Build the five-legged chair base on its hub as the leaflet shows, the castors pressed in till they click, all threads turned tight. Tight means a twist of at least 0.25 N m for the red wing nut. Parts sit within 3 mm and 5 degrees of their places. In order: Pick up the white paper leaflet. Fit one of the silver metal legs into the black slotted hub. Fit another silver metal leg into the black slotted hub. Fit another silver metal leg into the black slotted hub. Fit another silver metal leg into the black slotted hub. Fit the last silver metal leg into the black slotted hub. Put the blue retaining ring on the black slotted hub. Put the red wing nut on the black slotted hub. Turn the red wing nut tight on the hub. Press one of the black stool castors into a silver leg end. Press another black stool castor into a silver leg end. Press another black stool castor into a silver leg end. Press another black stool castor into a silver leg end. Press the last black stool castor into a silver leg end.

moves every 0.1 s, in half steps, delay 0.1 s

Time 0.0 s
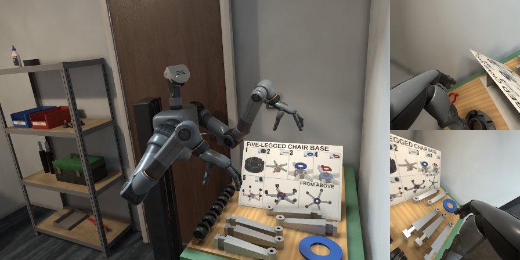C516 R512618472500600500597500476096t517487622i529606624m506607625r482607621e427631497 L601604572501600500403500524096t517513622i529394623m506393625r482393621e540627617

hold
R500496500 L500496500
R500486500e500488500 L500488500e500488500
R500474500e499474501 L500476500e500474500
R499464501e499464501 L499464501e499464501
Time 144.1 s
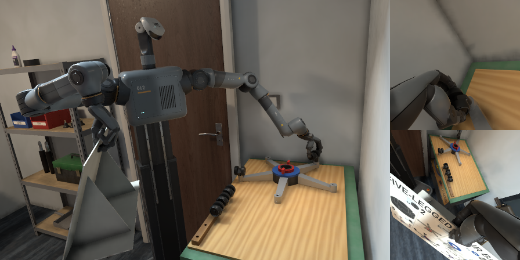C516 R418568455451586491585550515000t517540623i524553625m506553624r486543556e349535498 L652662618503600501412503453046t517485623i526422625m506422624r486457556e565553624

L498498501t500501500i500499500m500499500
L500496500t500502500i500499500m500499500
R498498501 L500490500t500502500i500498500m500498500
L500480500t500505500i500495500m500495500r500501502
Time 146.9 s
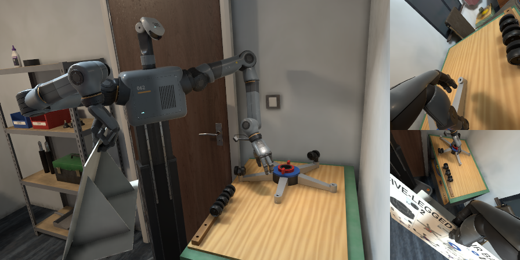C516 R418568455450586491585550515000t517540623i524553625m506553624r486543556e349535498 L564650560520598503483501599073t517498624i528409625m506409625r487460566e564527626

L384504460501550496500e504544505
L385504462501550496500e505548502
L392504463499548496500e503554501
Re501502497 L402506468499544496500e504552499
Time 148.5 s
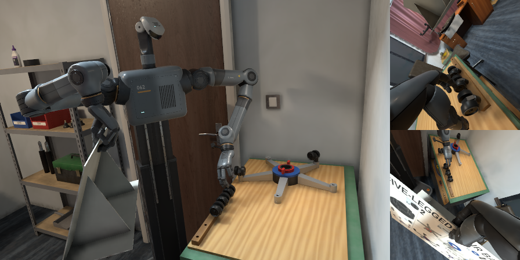C516 R418568455451586491585550515000t517540623i524553625m506553624r486543556e349535498 L524654546523597489543500590073t517498624i528409625m506409625r487460566e565548625

L501510497500508500500t500495500i500505500m500505500
L501524496500514500500
L501540496499510498500t500499500i500501500m500501500
L501548497t500486500i500506500m500506499r500500499
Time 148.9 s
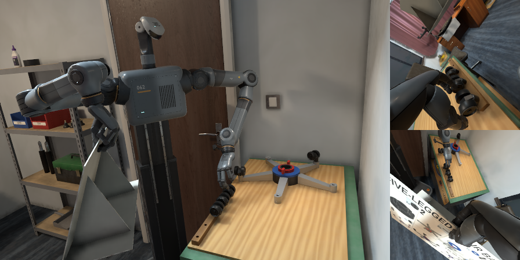C516 R418568455451586491585550515000t517540623i524553625m506553624r486543556e349535498 L524659545523596487549500587065t517494624i527413625m506413625r487460566e564553625

L500542500t500498500i500501500m500501500r500500501
L501528502t500488499i499507500m500506499r500500499
L501514502t500505500i500498500m500498500r500500501
Li500498500
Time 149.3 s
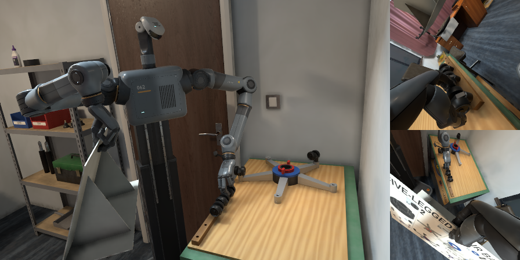C516 R418568455451586491585550515000t517540623i524553625m506553624r486543556e349535498 L524666545523596487549500587052t517486623i527417625m506417624r487460566e562559625

hold
hold
Lt500497500i500503500m500503500
Lt500491500i499508500m500508500
Lt500489500i499512500m500512500
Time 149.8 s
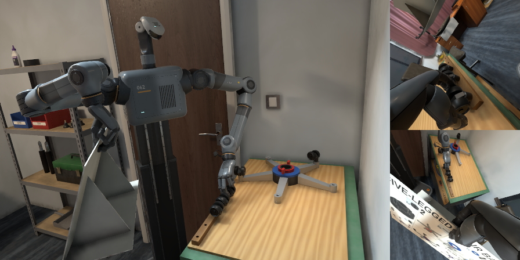C516 R418568455450586491585550515000t517540623i524553625m506553624r486543556e349535498 L524666545523596487549500587058t517490624i527416625m506416624r487460567e562559625

Lt500489500i500504500m500511500
Lt501487498i500506499m500504499r500500499
Lt503465490i499516497m500513495r500500497
Lt506447477i498527493m500524490
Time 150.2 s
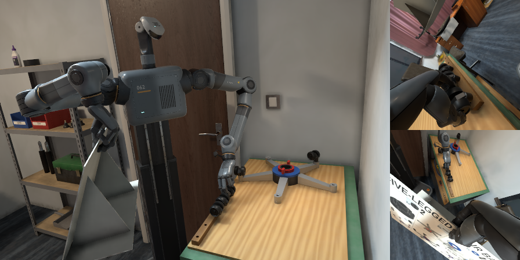C516 R418568455451586491585550515000t517540623i524553625m506553624r486543556e349535498 L524666545523596487549500587048t517485624i527420625m506421625r487460567e562559625

Lt506448477i498529493m500526490r500500497
L500494500t507446475i497533491m500530489r500500497
L499476498t507447474r500500497
L504456501500496500500r500500497
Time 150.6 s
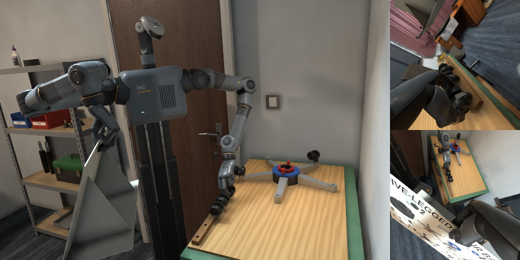C516 R418568455451586491585550515000t517540623i524553625m506553624r486543556e349535498 L524665545523596487549500587045t516482624i527421625m506421624r487460562e563557625

Rt509539477 L523442517500484500500t508449477i497531492m500529490r500500497
L544442540499470498500t508453481i498528493m500526491e505418520
L562462557499458496500t507457484i498525494m500524492r500499497e501424516
L574484567499452496500t506461487i498523496m500522494
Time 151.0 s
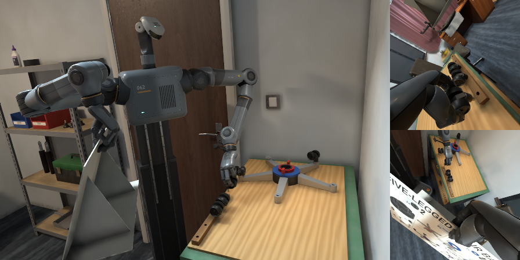C516 R418568455450586491585550515000t517540623i524553625m506553624r486543556e349536498 L531653551526596491535500594045t516483624i526421625m506421624r487460559e564541628

L580496572499448496500t506464489i498521496m500520495
L582498571501448496500t505466490m500519495r500499499
L581500569501448496500t505467490i498520496
L580500572501446496500t505461487i498523495m500521493r500499499
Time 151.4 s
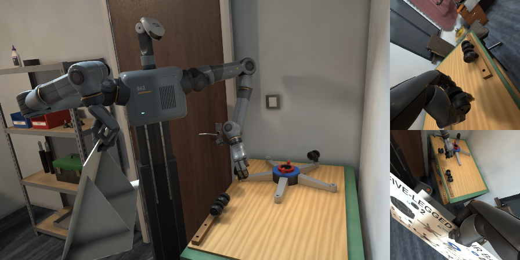C516 R418568455450586491585550515000t517540623i524553625m506553624r486543556e349536498 L548652566529596501497500600046t517483624i526421625m506422625r487458557e563530629

L575500576502446495500t506453481i498528493m500525491
L569498578502448495500t507447476i497531491m500528489
L566498579502448495500t507446475i497532491m500529489
L562498580502448495500
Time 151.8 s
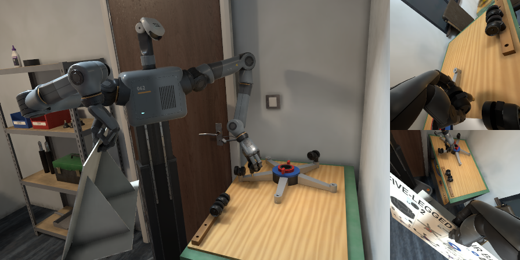C516 R418568455450586491585550515000t517540623i524553625m506553624r486543556e349536498 L564652583529595513458500591045t517483624i526421625m506422624r486457556e563524627

L557500584503446497500i497531491m500528489
L552500583503448497500t507449478i498529492m500527490
L547498587505448496500t507453481i498527493m500524491
L544498590505448496500t506458485i498524495m500522493
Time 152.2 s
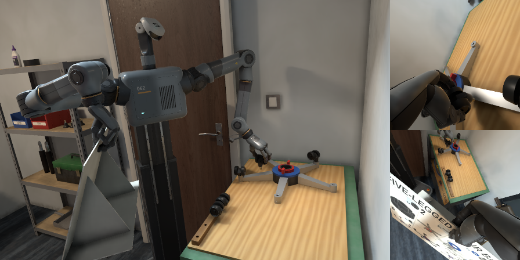C516 R418568455450586491585550515000t517540623i524553625m506553624r486543556e349536498 L576652601523594526426500567045t516483624i526421625m506422624r486457556e562521626

L540498592503448497500t505462488i498522496m500520494
L535498594504448499500t505464489i498521496m500519494
L533498594504448499500t504465490i498520496m500518495
L533498594506448498500t505462488i498522495m500519494
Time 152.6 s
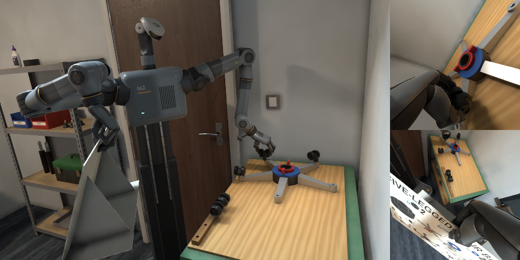C516 R418568455451586491585550515000t517540623i524553625m506553624r486543556e349536498 L585651622512593535406500533046t517484624i526421625m506422624r486457556e562519625

L531498589506450498500t505456484i498525494m500523493
L528498581504454499500t506451480i498528493m500525491
L523500566503464501500t506449478i498529492m500527490
L518504551503472501500
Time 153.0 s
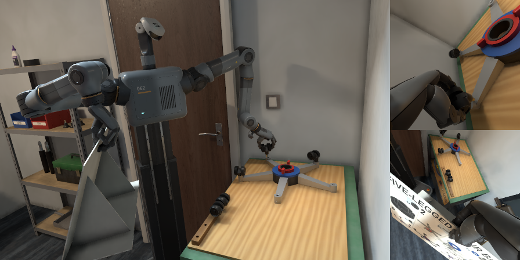C516 R418568455451586491585550515000t517540623i524553625m506553624r486543556e349536498 L591651641499592540400500498045t517483624i526421625m506422624r486457556e562518625

L512508536502482499500m500526490
L505510521502490499500
L503504509502494499500t507451480i498527493m500525491
L501502502t507453481m500524491
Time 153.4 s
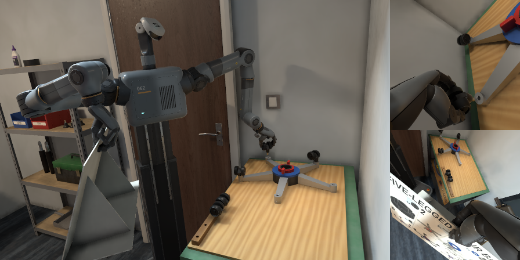C516 R418568455450586491585550515000t517540623i524553625m506553624r486543556e349536498 L593653648494591540401500485045t516483624i526421625m506422624r486457556e562520626

Lt506454483i498526494m500524492
Lt506455483i498525494m500523492
Lt506456484
Lt506457484i498524494m500522492
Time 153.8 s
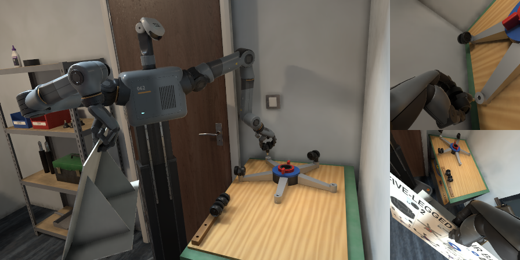C516 R418568455450586491585550515000t517540623i524553625m506553624r486543556e349536498 L593653648494591541401500485046t517484624i526421625m506422624r486457556e562521626

Lm500522493
hold
L499498498t505455483i498525494
L503502490500500506500
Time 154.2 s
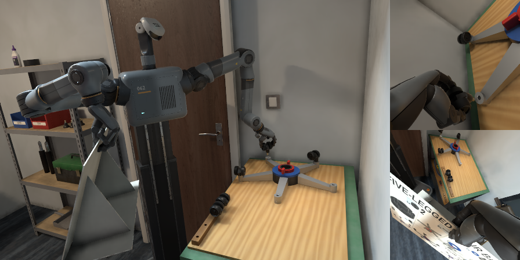C516 R418568455450586491585550515000t517540623i524553625m506553624r486543556e349536498 L593653648494591541401500485046t517484624i526421625m506422624r486457556e562520626

L505506483498500511500
L504508486
L502510495
L501512502t506456484
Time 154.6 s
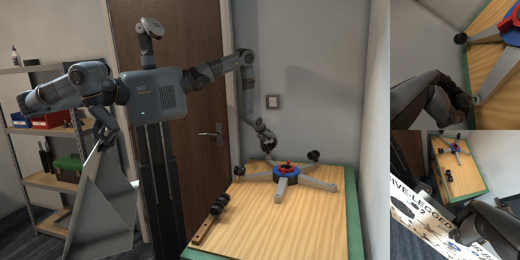C516 R418568455450586491585550515000t517540623i524553625m506553624r486543556e349536498 L593655645489591540401495485046t517484624i526421625m506422624r486457556e562521627

L499512503
L498514505
L499516509
L500518511
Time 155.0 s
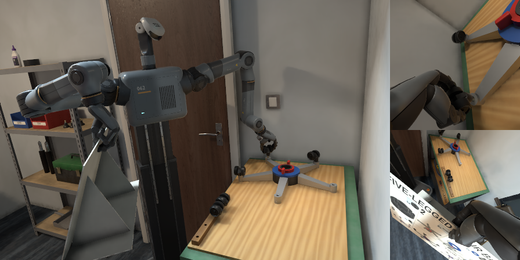C516 R418568455451586491585550515000t517540623i524553625m506553624r486543556e349536498 L593658646489591540401495485046t517484624i526421625m506422624r486457556e562524629

L498522511
L498522507
L498524501
L499522498
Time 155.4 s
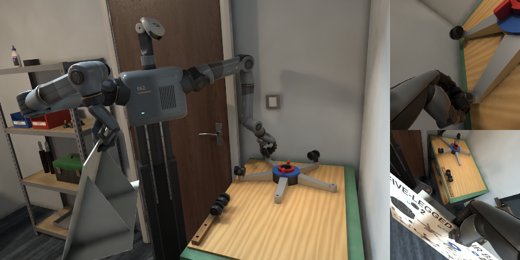C516 R418568456451586491585550515000t517540623i524553625m506553624r486543556e349536498 L593662648489591540401495485046t516484624i526422625m506422624r486457556e562529631

L499524496
Rt507539477 L499524496t506455484
L499522498t506453482i498525494m500524492
L498512501t507451481i498526494
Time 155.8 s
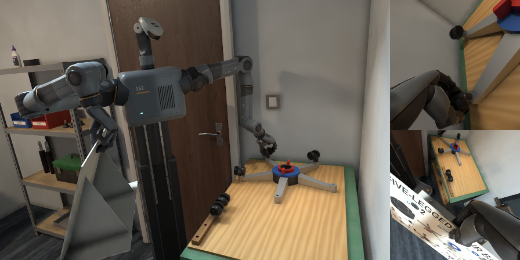C516 R417568455451587491585550515000t517540623i524553625m506553624r486543556e349536498 L593662648490591541401496484045t514484623i526422625m506422624r486457556e562530632

L497502503
L495500504
L490500501t507452481
L485500501
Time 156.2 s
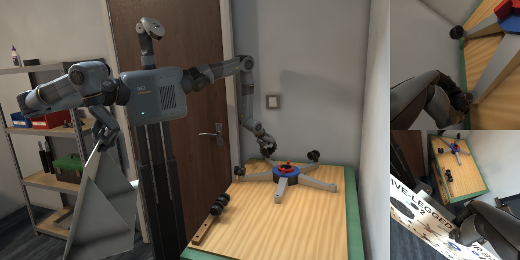C516 R418568455450586491585550515000t517540623i524553625m506553624r486543556e349536498 L593662648490591540401495485045t516484623i526422625m506422624r486457556e562529631

L485500501
hold
R503498501
R503498501 Lt504452481i498528493
